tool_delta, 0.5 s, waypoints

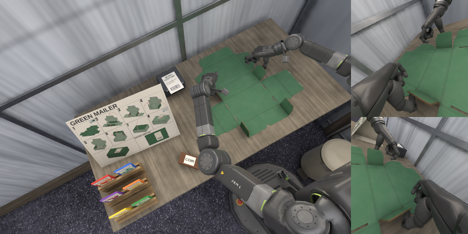R 303 964 675, -22 97 -11, -92 -17 36, 29, tips 16 16 107, 16 78 107, 6 44 74, -10 40 66, -21 39 59. L 97 964 567, 22 97 12, -24 18 -96, 29, tips 16 -16 107, 16 -78 107, 6 -44 74, -10 -40 66, -22 -39 59. Base. Camera 1008, -11 92 39, 99 11 0

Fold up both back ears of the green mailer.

R531533515489512526501t501499500i500501500m500500500r500500500l500501500 L531466515510512474499t501500500i500499500m500500500r500500500l500500500 B500500500
